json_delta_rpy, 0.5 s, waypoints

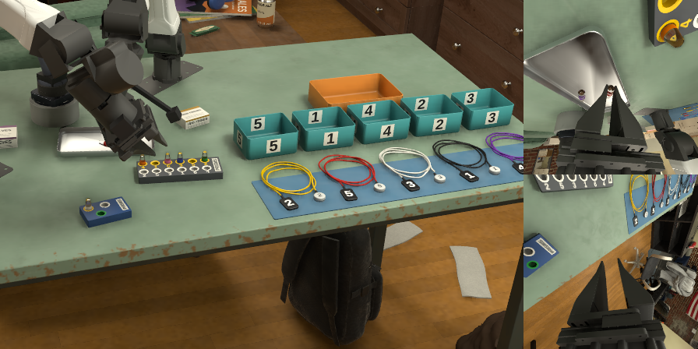R 407 -155 144, 47 43 -77, 50 59 63, 23. L 195 -36 25, -30 -24 -92, 20 -96 18, 11. Camera 1239 -1146 882, -45 72 -52, 83 55 5

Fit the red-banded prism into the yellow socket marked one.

{"right": {"position": {"x": -22.1, "y": 36.0, "z": -0.4}, "rotation": {"roll": 6.1, "pitch": 1.2, "yaw": 7.5}}, "left": {"position": {"x": 43.1, "y": 1.7, "z": 43.4}, "rotation": {"roll": 0.1, "pitch": 13.9, "yaw": 26.4}, "grip": 0.01}}
